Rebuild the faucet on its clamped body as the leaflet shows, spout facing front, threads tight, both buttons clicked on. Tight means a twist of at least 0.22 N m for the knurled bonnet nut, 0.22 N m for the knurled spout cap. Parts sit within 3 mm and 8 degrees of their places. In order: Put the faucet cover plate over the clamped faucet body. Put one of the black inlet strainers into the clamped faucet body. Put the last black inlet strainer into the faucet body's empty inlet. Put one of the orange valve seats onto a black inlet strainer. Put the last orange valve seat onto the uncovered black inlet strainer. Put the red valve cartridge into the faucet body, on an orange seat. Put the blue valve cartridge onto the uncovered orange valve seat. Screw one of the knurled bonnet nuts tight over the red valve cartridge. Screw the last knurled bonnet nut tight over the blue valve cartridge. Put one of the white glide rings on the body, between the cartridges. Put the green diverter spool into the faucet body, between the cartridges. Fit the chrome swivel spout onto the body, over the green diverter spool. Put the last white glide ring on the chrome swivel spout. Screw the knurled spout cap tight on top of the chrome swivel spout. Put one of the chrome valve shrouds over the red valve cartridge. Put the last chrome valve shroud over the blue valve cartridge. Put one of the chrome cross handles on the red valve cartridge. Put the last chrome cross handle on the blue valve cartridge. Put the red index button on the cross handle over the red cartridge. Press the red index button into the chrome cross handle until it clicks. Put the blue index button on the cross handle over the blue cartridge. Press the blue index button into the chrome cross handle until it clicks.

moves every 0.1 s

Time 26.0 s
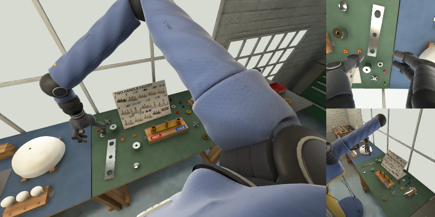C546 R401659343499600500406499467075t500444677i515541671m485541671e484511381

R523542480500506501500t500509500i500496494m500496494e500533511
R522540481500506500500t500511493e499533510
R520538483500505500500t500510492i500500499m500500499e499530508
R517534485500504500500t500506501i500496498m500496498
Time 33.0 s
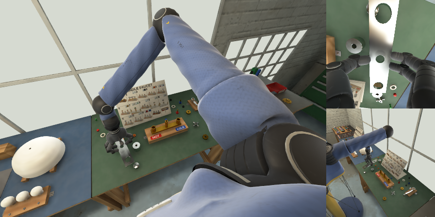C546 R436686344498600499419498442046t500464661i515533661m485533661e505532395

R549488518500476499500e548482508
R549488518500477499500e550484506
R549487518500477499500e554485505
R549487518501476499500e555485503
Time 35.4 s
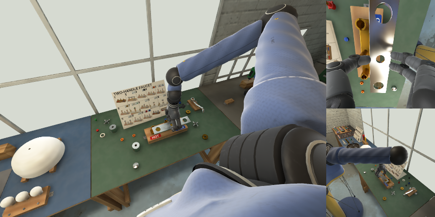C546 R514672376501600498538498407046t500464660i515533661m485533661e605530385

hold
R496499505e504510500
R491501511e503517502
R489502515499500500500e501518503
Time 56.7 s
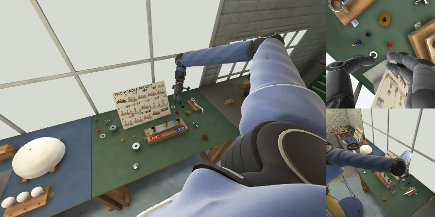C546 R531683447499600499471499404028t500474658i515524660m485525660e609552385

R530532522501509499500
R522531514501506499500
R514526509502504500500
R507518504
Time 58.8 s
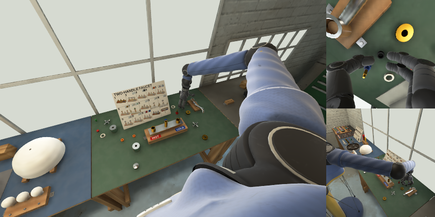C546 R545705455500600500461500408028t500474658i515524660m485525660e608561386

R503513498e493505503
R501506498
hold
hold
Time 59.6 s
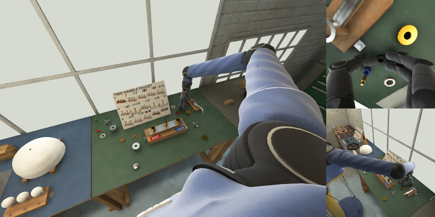C546 R545708454500600500461500408020t500478658i515521660m485521660e607562386

Rt500503500i500495500m500495500
Rt500502500i500495500m500495500
Rt500503500i500495500m500495500
Rt500503500i500495500m500495500
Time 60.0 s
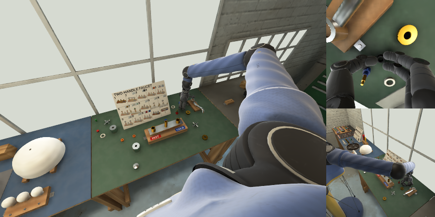C546 R545708454500600500461500408011t500481659i515515660m485515660e607562386

Rt500504500i500495500m500495500
Rt500504500i500495500m500495500
Rt500499500i500495500m500499500
Rt500501499i500499499m500498499
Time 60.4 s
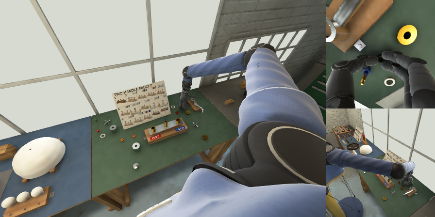C546 R545708455500600500461500408008t500482659i515511661m485513661e608562386

Rt500503498i500498498m500497498
R499497499
R499490497m500498499
R498480494500498500500
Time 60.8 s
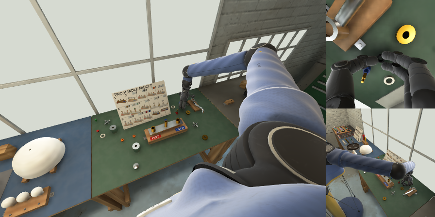C546 R545706454500600500461500408007t500482659i515512661m485513661e608561385

R495470484500494500500
R490465473500490500500
R486468461500486500500
R482474452500482499500m500497498
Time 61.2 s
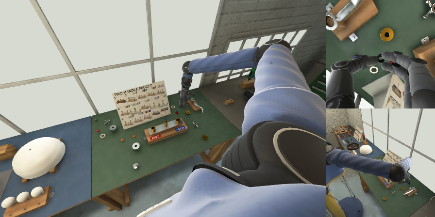C546 R540693441500600501478501402007t500482659i515512661m485513661e616556381

R480478448500480499500t500504498e511491493
R479480448499480500500
R480481447499480500500
R481482447499480500500
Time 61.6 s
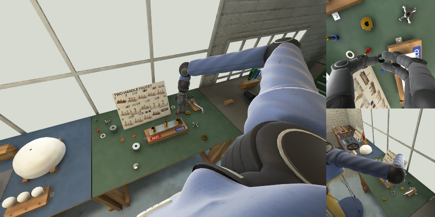C546 R532685419500600501508501400007t500483659i515512661m485513661e622554378

R481482450499481500500
R482485454499482500500e499495500
R485490460499485500500
R488495469499488500500
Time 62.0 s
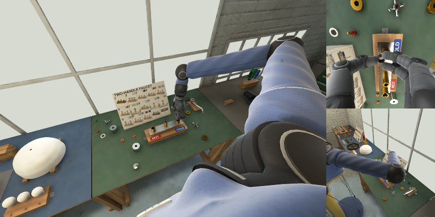C546 R525680401500600501532501405007t500483659i515512661m485513661e622552378

R492501480499493500500
R496505489499497500500
R499504495499499500500
hold
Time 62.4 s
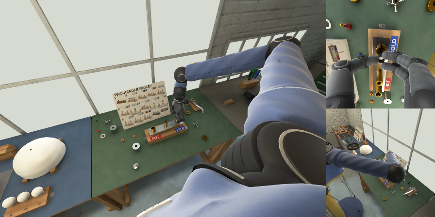C546 R523682397500600500537500407007t500483659i515512661m485513661e621553378

hold
hold
hold
R504501500
R508504502
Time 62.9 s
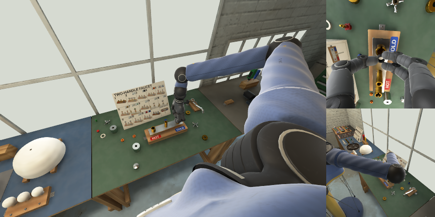C546 R525683397500600500537500407007t500483659i515512661m485513661e622553378

R509504502
R506503501
R503503500
R500502499
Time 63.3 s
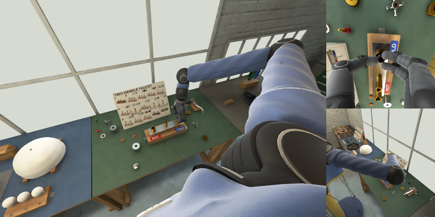C546 R527685398500600500537500407007t500483659i515512661m485513661e623554377

R499503499
R500504499
R500504498
R500504498
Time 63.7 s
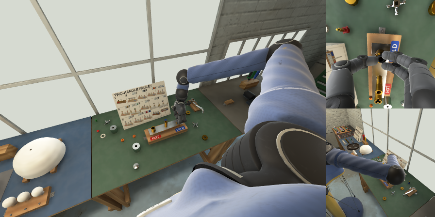C546 R527687398500600500537500407007t500483659i515512661m485513661e623555377

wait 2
Rt500503499m500497499
Rt500501500i500499500m500499500
Rt500499500i500501500m500501500
Rt500498500i500502500m500502500
Rt500496500i500504500m500504500
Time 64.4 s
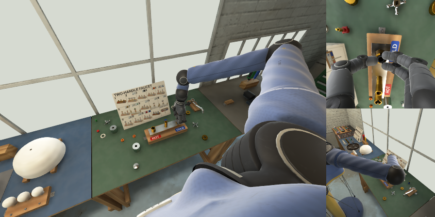C546 R527687398500600500537500407008t500482658i515512660m485513660e623555377

Rt500495500i500506500m500506500
Rt500492501i500510500m500509500
Rt500493501i500510500m500509500
Ri500508501
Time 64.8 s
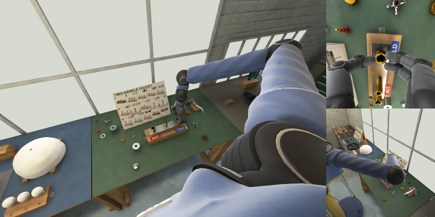C546 R527687398500600500537500407024t500475659i515521659m485521660e623555377

Rt500501500m500503501
Rt500503499i500499500m500499500
Ri500497500m500497500
Rt500502500
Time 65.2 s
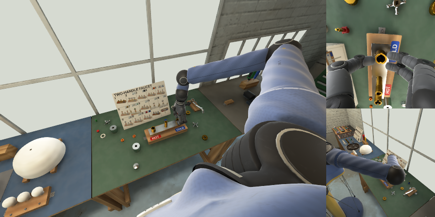C546 R527688398500600500537500407025t500476658i515523660m485523660e623555377

hold
hold
R498488497t500497500i500503500m500503500
R493478494
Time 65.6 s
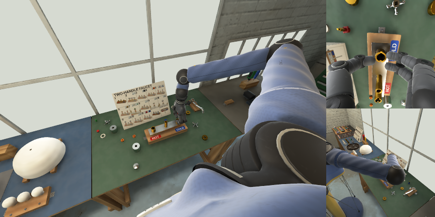C546 R526684398499600500537500407025t500475659i515523660m485523660e623555377

R479474486e488490507
R465475477e474489516
R453483471e462492523
R446493467e452496527
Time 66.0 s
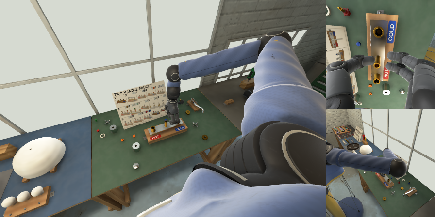C546 R510676388500600501537501407028t500474659i515525660m485524660e613550384

R444500467e443497528
R444502469
R443503472
R442505474
